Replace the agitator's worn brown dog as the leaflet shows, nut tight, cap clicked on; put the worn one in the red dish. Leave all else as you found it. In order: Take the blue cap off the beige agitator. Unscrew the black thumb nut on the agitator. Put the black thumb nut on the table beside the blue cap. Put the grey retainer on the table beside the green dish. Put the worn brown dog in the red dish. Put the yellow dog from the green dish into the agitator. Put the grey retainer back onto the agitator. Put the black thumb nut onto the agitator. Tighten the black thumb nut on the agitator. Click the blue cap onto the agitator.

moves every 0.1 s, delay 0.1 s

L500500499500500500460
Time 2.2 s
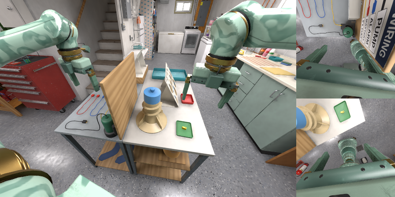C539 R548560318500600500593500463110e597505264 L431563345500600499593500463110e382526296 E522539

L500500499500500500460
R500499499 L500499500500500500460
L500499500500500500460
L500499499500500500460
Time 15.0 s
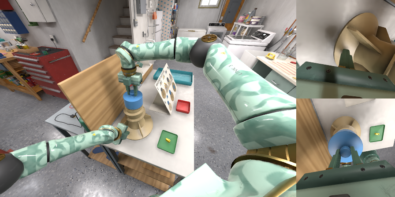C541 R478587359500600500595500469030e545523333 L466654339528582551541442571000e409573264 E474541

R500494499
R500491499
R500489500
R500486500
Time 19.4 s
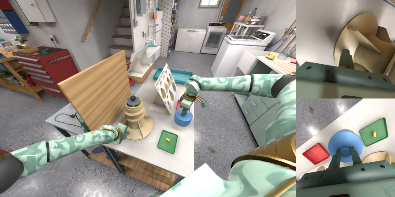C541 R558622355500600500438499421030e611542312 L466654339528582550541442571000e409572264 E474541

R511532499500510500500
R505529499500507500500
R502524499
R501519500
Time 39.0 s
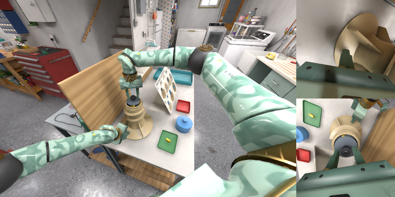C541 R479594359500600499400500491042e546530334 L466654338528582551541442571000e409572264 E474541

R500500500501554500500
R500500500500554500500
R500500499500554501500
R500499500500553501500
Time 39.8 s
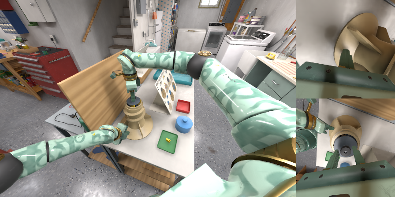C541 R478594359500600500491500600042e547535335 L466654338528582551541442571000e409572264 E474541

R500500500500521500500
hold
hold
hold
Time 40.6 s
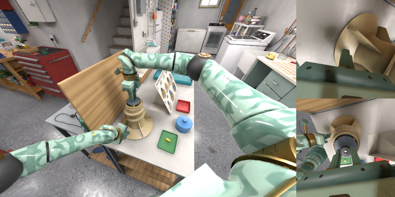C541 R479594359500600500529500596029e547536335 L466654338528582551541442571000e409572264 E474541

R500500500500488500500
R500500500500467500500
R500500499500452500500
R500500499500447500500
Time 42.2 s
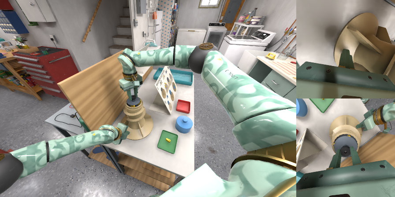C541 R479594359500600500423500436029e546529334 L466654338528582550541442571000e409572264 E474541

R501500499501446499500
R501500499501446499500
R501500499501446499500
R501500499501446499500
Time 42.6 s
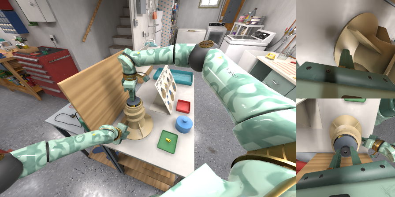C541 R479594359499600500500500400029e546527333 L466654338528582550541442571000e409572264 E474541

R501500499501446499500
R501500499501446499500
R501500499501446499500
R501500499501446499500
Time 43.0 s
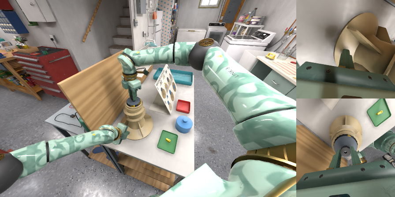C541 R479594359500600500564500423029e545526333 L466654338528582550541442571000e409572264 E474541

R501500499500446500500
R501500499500445500500
R501500499501446499500
R501500499500446499500
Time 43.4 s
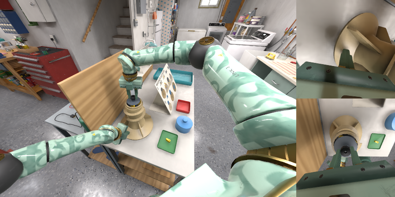C541 R479594359500600500600500491029e545525333 L466654338528582550541442571000e409572264 E474541

R501500499500457500500
R500500499500478500500
hold
hold
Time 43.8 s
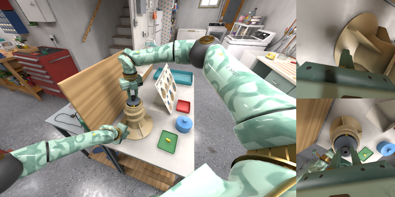C541 R479594359500600500588500547029e545524333 L466654338528582550541442571000e409572264 E474541

R501500499500500500513
hold
hold
hold
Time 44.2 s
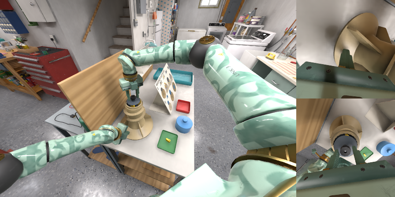C541 R479594359499600500588500547042e545524333 L466654339528582551541442571000e409572264 E474541

R499499501500504500500
R499499500500522500500
R500500500500542500500
R500500500500552500500
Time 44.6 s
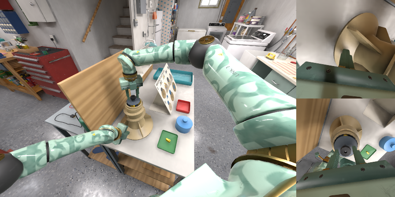C541 R479594359500600500596500528042e545524333 L466654338528582551541442571000e409572264 E474541

R500500500500554500500
R500500499500554500500
R500500500500554500500
R500499500500554501500
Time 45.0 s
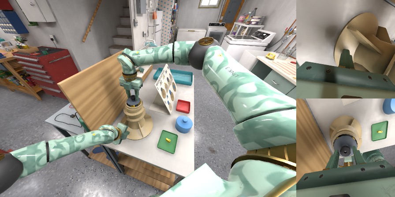C541 R479594359500600500588500452042e545525333 L466654338528582551541442571000e409572264 E474541

R500499500500554501500
R501500500500554500500
R501500500500554500500
R500500500500554500500
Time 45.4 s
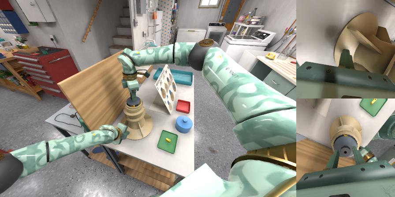C541 R479594359500600500528500404042e545526333 L466654338528582551541442571000e409572264 E474541

R500500500500554500500
R500500500501554500500
R500500500501554500500
R500500499500553501500
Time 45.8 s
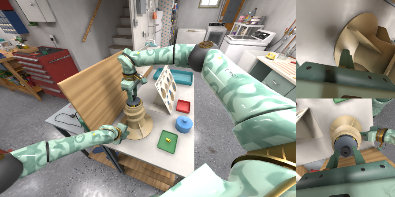C541 R479594359500600500452500412042e546527334 L466654338528582551541442571000e409572264 E474541

R500500500500554501500
R500500500500554500500
R500499500500554500500
R500500500500554500500
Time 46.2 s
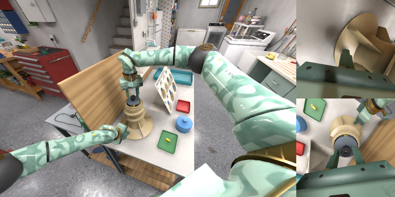C541 R479594359500600500404500471042e546529334 L466654338528582551541442571000e409572264 E474541

R500500499500554500500
R500500499500554500500
R500499500500554500500
R500500500500554500500
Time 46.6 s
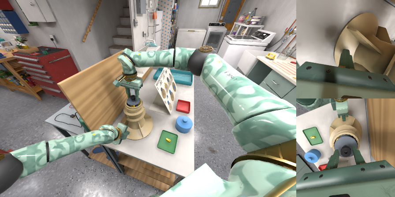C541 R479594359500600500412500548042e546531334 L466654338528582551541442571000e409572264 E474541

R500500500500554500500
R500500500500554501500
R500500500500554501500
R500500500500554500500
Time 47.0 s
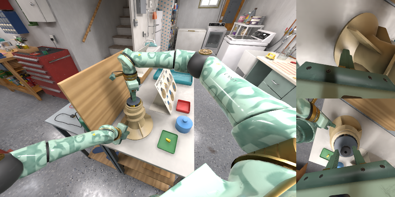C541 R479594359499600500472500596042e547534335 L466654338528582551541442571000e409572264 E474541

R500499500500550500500
R500500500500532500500
R501500500500512500500
R500500499500502500500
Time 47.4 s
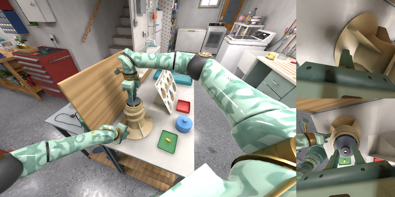C541 R479594359500600500529500596042e547536335 L466654339528582551541442571000e409572264 E474541

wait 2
R500500500500500500460
R500500500500500500460
R501500500500500500460
hold
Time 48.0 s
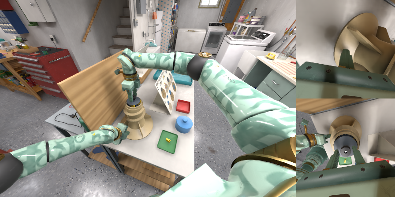C541 R479594359500600500530500595042e547536335 L466654338528582551541442571000e409572264 E474541

hold
R500499500500500500467
R500499500500496500500
R500499500500478500500
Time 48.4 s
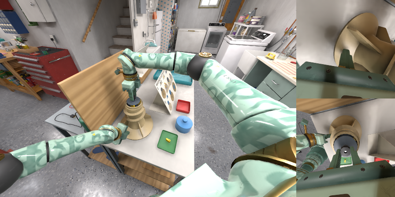C541 R479594359500600500530500596029e547536335 L466654338528582551541442571000e409572264 E474541

R500499500500458500500
R500499500500448499500
R500499499500446499500
R500499499500446499500
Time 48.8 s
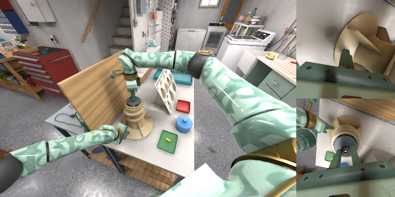C541 R479594359500600500471500596029e547534335 L466654338528582550541442571000e409572264 E474541

R500499499500446499500
R500499499500446499500
R500499499500446499500
R500499499500446499500
